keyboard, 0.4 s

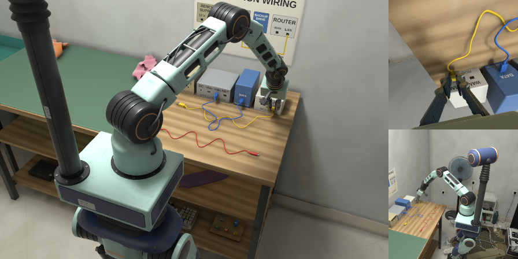R 349 860 1238, 18 90 40, -93 2 36, 14. Base. Camera 917, 1 62 78, 100 -2 0

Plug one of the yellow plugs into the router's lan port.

> d5 r1 w11 x14
